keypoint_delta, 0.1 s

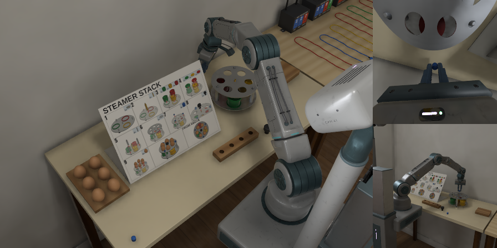R 78 1085 1279, -15 98 8, -40 1 -91, 15. Base. Camera 1187, 0 75 66, 100 0 0

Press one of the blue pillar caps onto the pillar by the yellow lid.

R541470505495500487507499513 B500500500
